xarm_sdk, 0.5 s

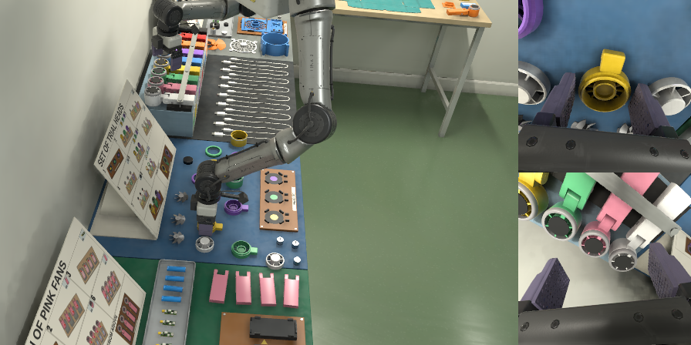R 150 -261 247, 0 -7 -100, -7 99 -7, 94. L 340 274 20, 0 0 -100, 65 76 0, 64. Base. Camera 1015 1210 1182, -52 -57 -64, -78 62 9
right.set_servo_cartesian([150.1, -261.3, 247.1, -175.7, -0.1, -176.0])
right.set_gripper_position(850)
left.set_servo_cartesian([340.2, 274.2, 19.9, -179.8, 0.2, 139.4])
left.set_gripper_position(579)
base.move(0.0, 0.0, 0.0)

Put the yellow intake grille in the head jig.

right.set_servo_cartesian([150.1, -261.2, 247.1, -175.8, -0.1, -176.0])
left.set_servo_cartesian([340.4, 274.4, 20.0, -179.9, 0.2, 139.4])
left.set_gripper_position(206)
base.move(-0.2, -0.2, 0.0)
